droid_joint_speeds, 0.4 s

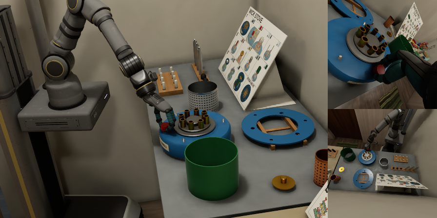R joints -6 27 -43 110 46 18 -31, 478 -250 75, -1 1 -100, 80 -60 -1, 22, tips 13 22 104, 20 58 105, 5 57 105. Torso joints 487. Base. Camera 693 -1377 734, -16 87 -46, 99 13 -10

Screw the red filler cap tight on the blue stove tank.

[-0.72, 1.39, -1.14, -0.56, -0.11, 1.23, 2.52, 0.91, 0.000, 0.000, 0.000, 0.000, 0.000, 0.000, 0.000, 0.000, 0.000, -0.001, 0.000, 0.000, 0.000]
